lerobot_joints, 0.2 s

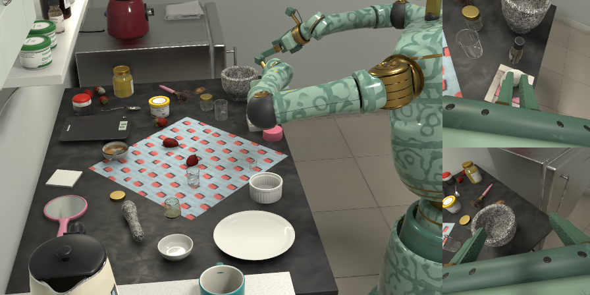R joints 96 30 -86 89 49 -63 -99, 740 -105 163, 84 18 -52, 22 -98 2, 110. L joints 91 45 -88 111 64 -57 -121, 609 107 95, 59 -41 -70, -57 -82 0, 12. Torso joints 205. Base. Camera -562 1642 1016, 57 -65 -49, -76 -65 -3
{"right_j1.pos": 95.6, "right_j2.pos": 30.1, "right_j3.pos": -86.1, "right_j4.pos": 89.2, "right_j5.pos": 48.7, "right_j6.pos": -63.1, "right_j7.pos": -99.5, "right_grip.pos": 100, "left_j1.pos": 90.8, "left_j2.pos": 45.3, "left_j3.pos": -88.0, "left_j4.pos": 111.2, "left_j5.pos": 63.8, "left_j6.pos": -56.9, "left_j7.pos": -121.4, "left_grip.pos": 11, "t1.pos": 205.3, "forward.pos": 0.0, "left.pos": 0.0, "turn_left.pos": 0.0}

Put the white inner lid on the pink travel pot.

{"right_j1.pos": 95.6, "right_j2.pos": 30.2, "right_j3.pos": -86.1, "right_j4.pos": 89.2, "right_j5.pos": 48.7, "right_j6.pos": -63.0, "right_j7.pos": -99.5, "right_grip.pos": 100, "left_j1.pos": 89.2, "left_j2.pos": 45.0, "left_j3.pos": -88.2, "left_j4.pos": 110.4, "left_j5.pos": 61.5, "left_j6.pos": -55.8, "left_j7.pos": -121.4, "left_grip.pos": 6, "t1.pos": 205.3, "forward.pos": -0.1, "left.pos": -0.1, "turn_left.pos": 0.0}
